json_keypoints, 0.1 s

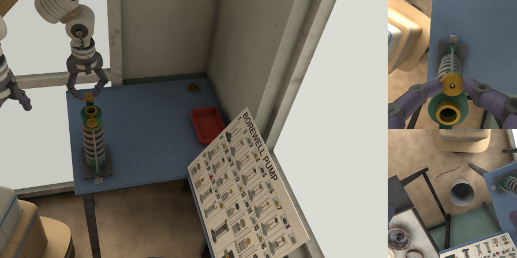R 339 -67 443, 0 0 -100, 0 100 0, 126, tips 0 -74 146, 0 74 147. L 368 250 258, 0 0 -100, 82 58 0, 21, tips 0 19 146, 0 -19 146. Base. Camera 717 -531 1080, -3 67 -75, 98 18 11
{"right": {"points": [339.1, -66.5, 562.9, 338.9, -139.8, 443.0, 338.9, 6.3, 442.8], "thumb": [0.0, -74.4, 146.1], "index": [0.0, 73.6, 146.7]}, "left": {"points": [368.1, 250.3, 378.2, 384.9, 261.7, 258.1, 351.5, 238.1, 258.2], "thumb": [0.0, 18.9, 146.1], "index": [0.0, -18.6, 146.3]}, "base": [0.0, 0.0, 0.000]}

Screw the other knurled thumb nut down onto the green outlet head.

{"right": {"points": [339.5, -66.2, 562.7, 339.3, -139.5, 442.9, 339.3, 6.6, 442.6]}, "left": {"points": [367.9, 249.9, 373.7, 379.9, 253.9, 253.7, 355.0, 246.7, 253.8], "thumb": [0.0, 12.5, 144.2], "index": [0.0, -10.8, 143.9]}}
